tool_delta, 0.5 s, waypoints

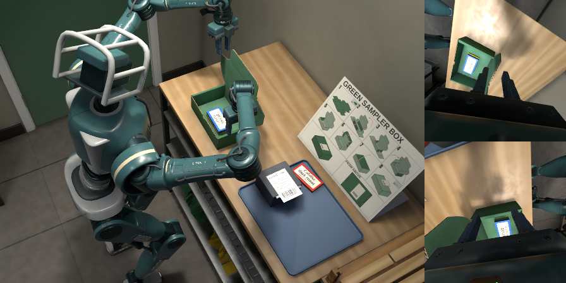R 135 1363 1047, 1 100 1, -90 1 -44, 67. L 79 1258 1344, 5 99 -13, 76 4 65, 30. Base. Camera 1490, 2 81 59, 100 -3 0

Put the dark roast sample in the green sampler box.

R612477502500500493500 L500500500 B500500500
